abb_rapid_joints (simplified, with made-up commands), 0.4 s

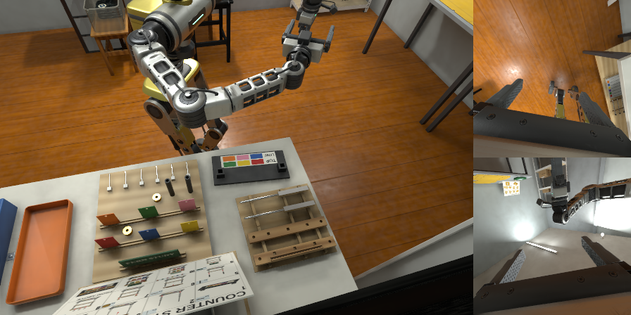R joints 89 36 -83 85 4 43 -94, 497 30 445, -4 99 14, -100 -3 -8, 110. L joints 90 57 -77 101 -87 103 -136, 444 278 253, 0 0 -100, 0 -100 0, 110. Torso joints 437. Base. Camera 599 -798 898, -21 53 -83, 91 41 3
T_ROB_R: MoveAbsJ [88.9,35.8,-83.3,85.2,3.9,42.7,-94.4], v10, fine, tool0;
T_ROB_R: g_MoveTo 110.0;
T_ROB_L: MoveAbsJ [90.4,56.8,-77.1,100.8,-87.3,102.9,-135.6], v10, fine, tool0;
T_ROB_L: g_MoveTo 110.0;
Set_torso [436.7];
Set_base [0.0,0.0,0.0];

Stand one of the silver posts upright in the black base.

T_ROB_R: MoveAbsJ [83.1,39.2,-81.5,83.5,32.9,22.4,-86.2], v400, fine, tool0;
T_ROB_L: MoveAbsJ [90.4,56.7,-77.1,100.8,-87.2,102.9,-135.6], v10, fine, tool0;
Set_base [-0.2,0.0,0.0];
